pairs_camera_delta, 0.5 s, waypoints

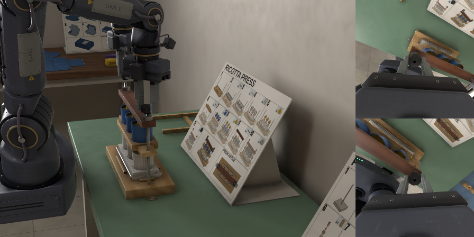R -75 -30 1347, 0 95 32, 83 18 -53, 32. L -153 -132 1596, 1 95 32, 59 25 -77, 32. Base. Camera 645, 0 -95 -32

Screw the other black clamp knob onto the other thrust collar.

R: position x=+0 y=+1 z=+0 rotation rx=+0.1 ry=+0.0 rz=+0.0 grip=-11 | L: position x=+0 y=+10 z=+3 grip=-11 | base forward=+0 left=+0 turn_left=+0.0
